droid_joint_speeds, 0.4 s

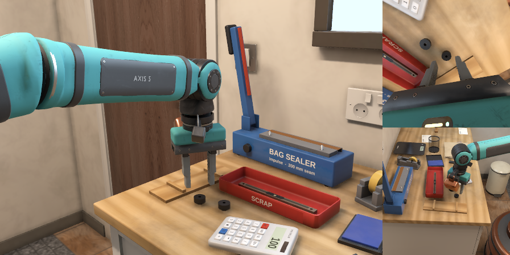R joints -30 -2 102 0 80 -50, 560 293 56, 0 0 -100, -99 17 0, 42. Base. Camera 246 -423 417, 37 88 -29, 92 -39 -4

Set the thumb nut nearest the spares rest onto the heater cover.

[0.00, 0.00, 0.01, 0.00, -0.01, 0.00, 0.61, 0.000, 0.000, 0.000]
